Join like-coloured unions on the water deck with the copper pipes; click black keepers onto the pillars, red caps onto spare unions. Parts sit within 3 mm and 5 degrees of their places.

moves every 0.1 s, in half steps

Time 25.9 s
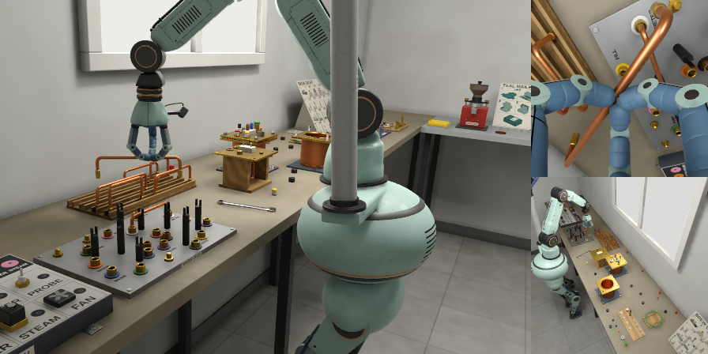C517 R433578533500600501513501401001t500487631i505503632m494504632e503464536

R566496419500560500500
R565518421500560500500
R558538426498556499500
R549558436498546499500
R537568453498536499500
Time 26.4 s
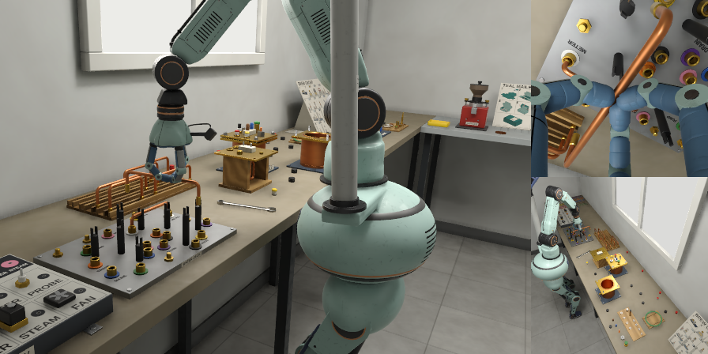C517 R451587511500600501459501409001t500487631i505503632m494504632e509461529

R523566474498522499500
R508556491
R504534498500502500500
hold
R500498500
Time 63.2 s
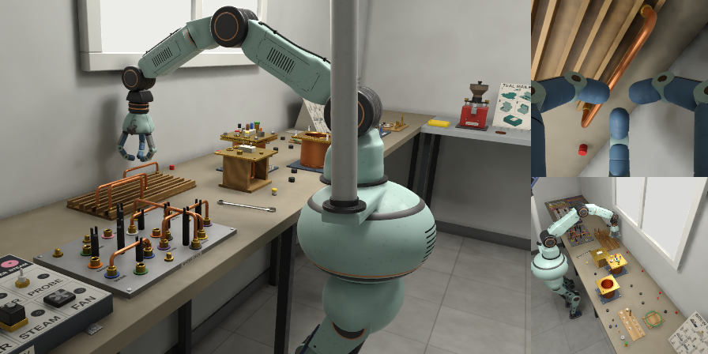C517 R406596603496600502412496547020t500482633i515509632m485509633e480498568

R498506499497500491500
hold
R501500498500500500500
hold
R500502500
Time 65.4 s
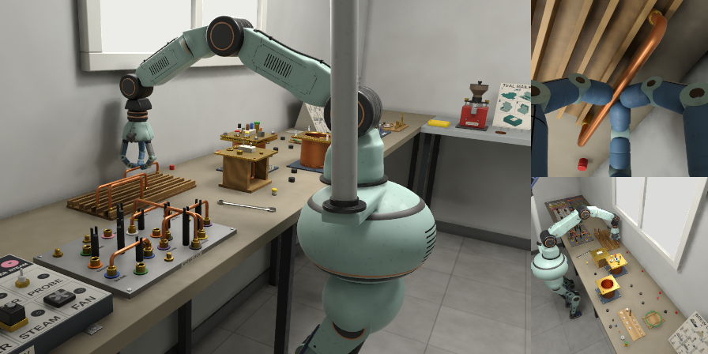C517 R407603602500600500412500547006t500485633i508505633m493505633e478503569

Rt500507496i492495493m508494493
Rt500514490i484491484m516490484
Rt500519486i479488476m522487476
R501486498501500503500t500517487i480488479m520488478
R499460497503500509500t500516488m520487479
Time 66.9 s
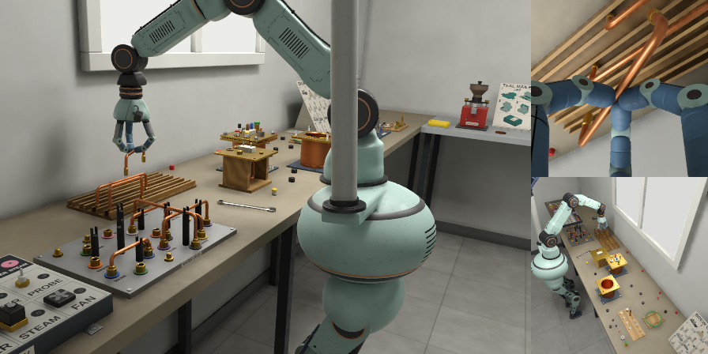C517 R414581562500600500400500504002t500488632i506505632m495505632e489477548

R517492398498468499500
R516496399498468499500
R517500398498466499500
R517502398500466500500
R517504398500466500500
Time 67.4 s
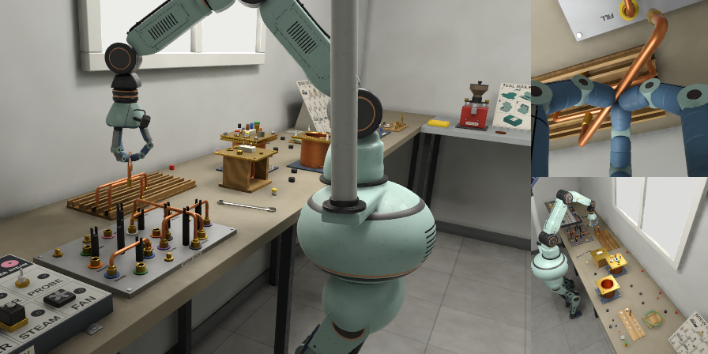C517 R418580536500600500403500475002t500488632i506505632m495505632e493473536

R517504398498466499500
R518506396498466499500
R517508398500466500500
R517512398500466500500
R517512398498468499500
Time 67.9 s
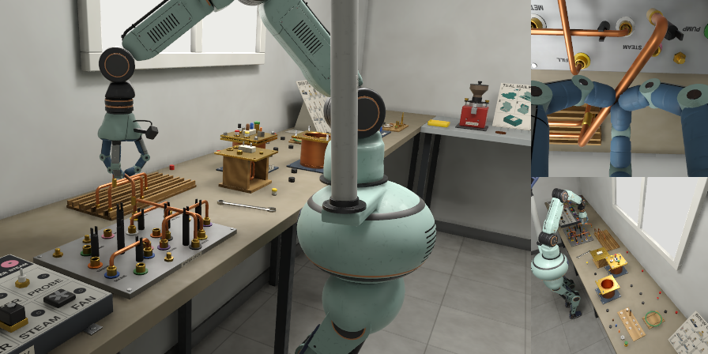C517 R423582505500600501418501442002t500488632i506505632m495505632e493472524

R517514398498468499500
R517516398498466499500
R517518398498466499500
R517518398500466500500
R516520407499470502500
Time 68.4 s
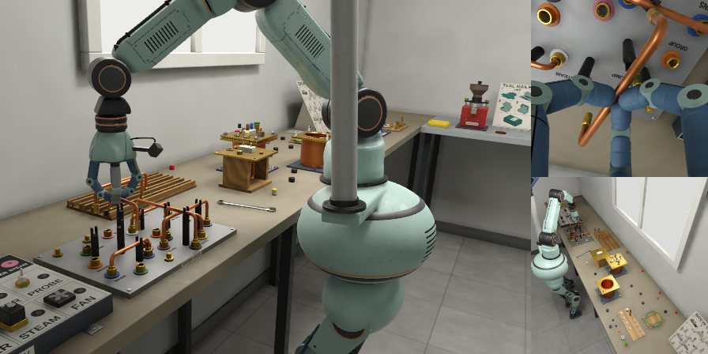C517 R427586479501600501438501422002t500488632i506505632m495505632e492477510

R513526421497474501500
R509534445498482499500
R505544472500490500500
R502538490
hold
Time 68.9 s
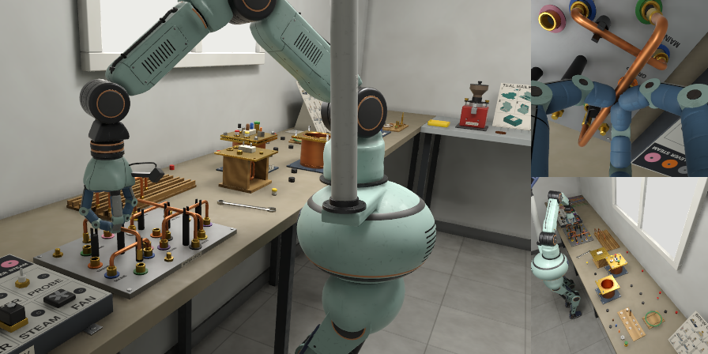C517 R430596464500600501453501412002t500488632i506505632m495505632e489484501

hold
hold
hold
R502502501
R503504499501500498500
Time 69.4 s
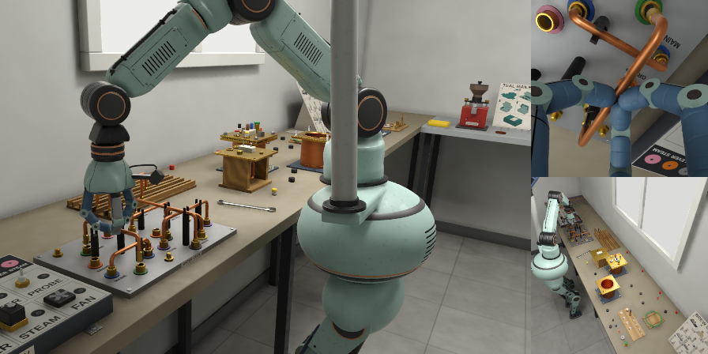C517 R430596464500600501453501412002t500488632i506505632m495505632e489484502

R503508499
R500510500
R500514500
R500516500
R500516500
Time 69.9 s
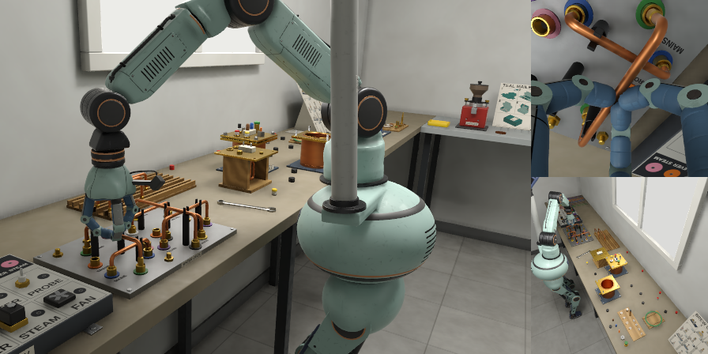C517 R431599464501600501453502412002t500488632i506505632m495505632e488485501

R500512500
R500506500
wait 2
R500500500t500515489i482488481m518488481
Rt500507495i492494491m508494491
Rt500498499i505501498m495501498
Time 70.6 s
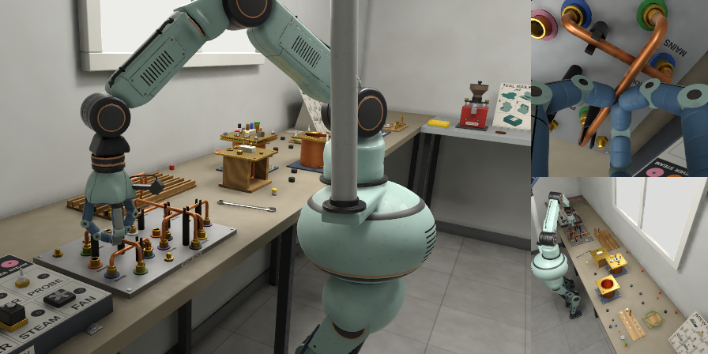C517 R430602464501600501453502412002t500487632i506505632m495505632e487486500

Rt500495501i510504501m490504501
Rt500495501m491504501
Rt500496501m493503501
Rt500499501
Rm499500500
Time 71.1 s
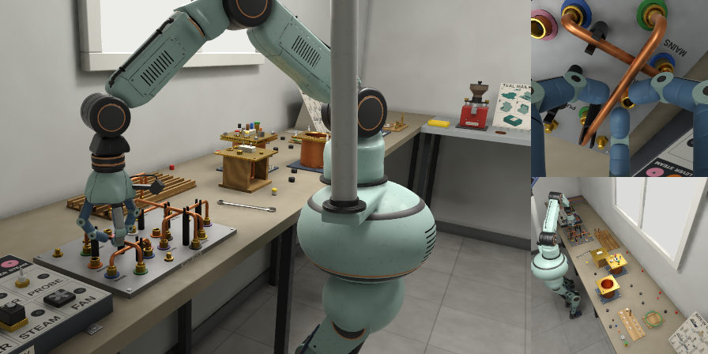C517 R430601464501600501453502412019t500482632i515509633m485509632e487486500

Rt500501500
hold
hold
hold
R499472504500498500500
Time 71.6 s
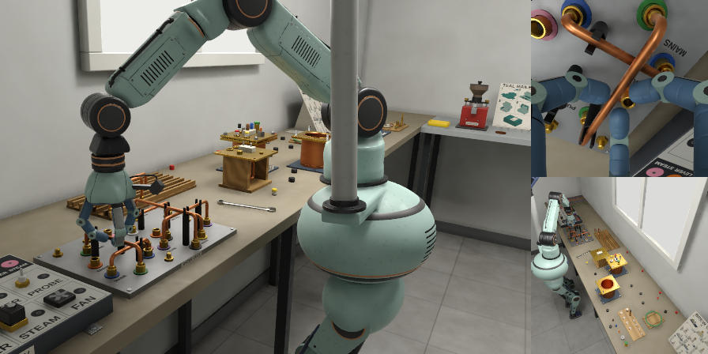C517 R430601464501600501453502412019t500483633i515509633m485509632e487486500

R496446512500494500500
R492446533500484500500
R485462557498470499500
R478474582499458497500
R472480597499452497500
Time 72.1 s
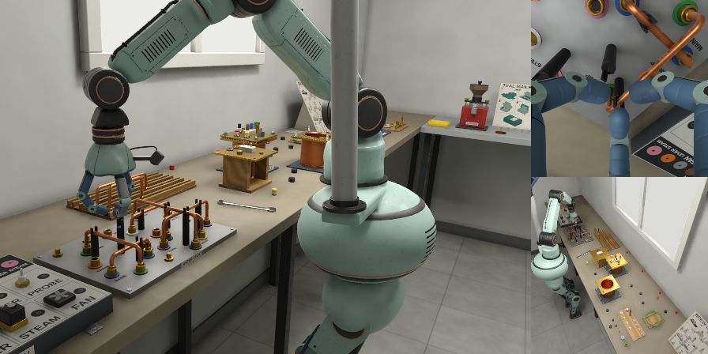C517 R428591473501600501468501405019t500483633i515509633m485509632e490479509

R473488603498448499500
R472492604497446498500
R472500604497446498500
R471508602498448499500
R471508602498446499500
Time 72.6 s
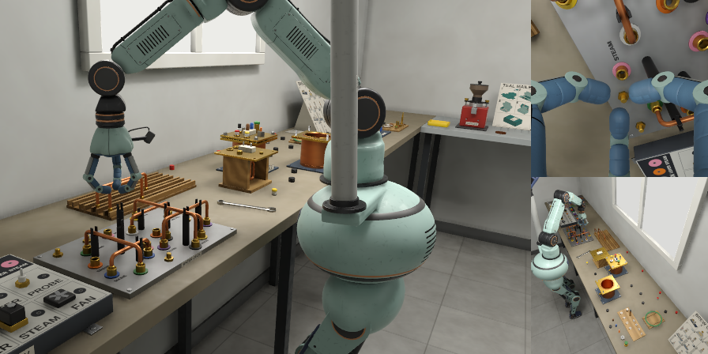C517 R420589501503600499517498401019t500483633i515509633m485509632e487478523

R472508604498446499500
R473508603498448499500
R473508603498448499500
R473508603497446501500
R473508603497446501500
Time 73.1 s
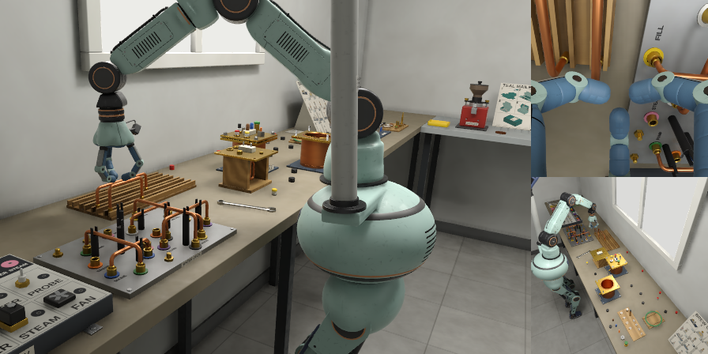C517 R412591533505600498566495425019t500483633i515509633m485509632e483483536

R473508596497450501500
R476510583497456501500
R483512559497470501500
R492512533500484500500
R496508512
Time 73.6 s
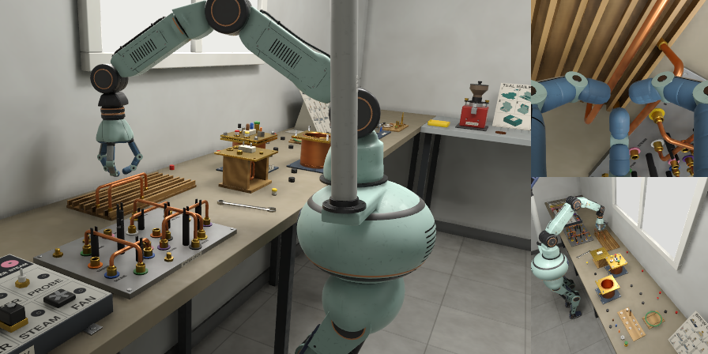C517 R407594552506600497587494452019t500483633i515509633m485509632e479489545

R499502502500498500500
hold
R500500500
R500502500
R501514498502500501500
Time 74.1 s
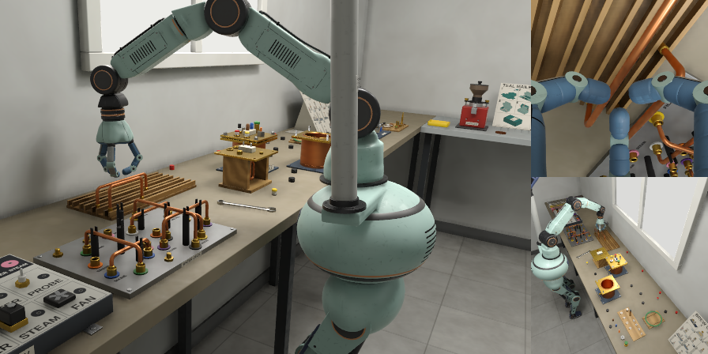C517 R407595552506600497588494453019t500483633i515509633m485509632e478490545

R501526498
R501528498
R500524500
R500514500
hold
